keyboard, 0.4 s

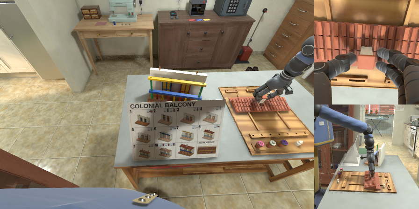R 647 621 589, -1 99 13, -100 0 -5, 42, tips 0 -33 177, 15 31 178, -15 32 178. Base. Camera 1481, 0 76 65, 100 1 0

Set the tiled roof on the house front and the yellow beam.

> s1 x12 thumb 0 9 0 index 0 -9 0 middle 0 -9 0
